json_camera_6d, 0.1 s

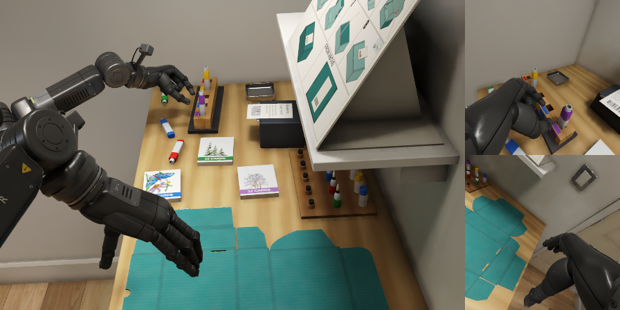R -111 139 804, 5 84 54, 100 -6 0, 96, tips 15 -12 123, 21 106 124, 4 106 125, -13 107 122, -28 104 102. L -117 -157 1589, 72 63 29, -24 62 -75, 15, tips 15 -26 124, 15 -68 125, 6 -44 74, -10 -40 66, -22 -39 59. Base. Camera 807, -5 -84 -54
{"right": {"position": [-0.111, 0.139, 0.804], "rotation": [-0.028, -0.540, 0.841, 0.998, -0.059, -0.005], "gripper": 0.096, "thumb": [0.015, -0.012, 0.123], "index": [0.021, 0.106, 0.124], "middle": [0.004, 0.106, 0.125], "ring": [-0.013, 0.107, 0.122], "little": [-0.028, 0.104, 0.102]}, "left": {"position": [-0.117, -0.157, 1.589], "rotation": [0.648, -0.470, -0.599, -0.241, 0.620, -0.747], "gripper": 0.015, "thumb": [0.015, -0.026, 0.124], "index": [0.015, -0.068, 0.125], "middle": [0.006, -0.044, 0.074], "ring": [-0.010, -0.040, 0.066], "little": [-0.022, -0.039, 0.059]}, "base": [0.000, 0.000, 0.000]}

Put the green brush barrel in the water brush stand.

{"right": {"position": [-0.111, 0.139, 0.804], "rotation": [-0.028, -0.539, 0.842, 0.998, -0.059, -0.004], "gripper": 0.096, "thumb": [0.015, -0.012, 0.123], "index": [0.021, 0.106, 0.124], "middle": [0.004, 0.106, 0.125], "ring": [-0.013, 0.107, 0.122], "little": [-0.028, 0.104, 0.102]}, "left": {"position": [-0.126, -0.166, 1.601], "rotation": [0.696, -0.328, -0.639, -0.350, 0.622, -0.701], "gripper": 0.016, "thumb": [0.015, -0.026, 0.124], "index": [0.015, -0.068, 0.125], "middle": [0.006, -0.044, 0.074], "ring": [-0.010, -0.040, 0.066], "little": [-0.021, -0.039, 0.058]}, "base": [0.000, 0.000, 0.000]}
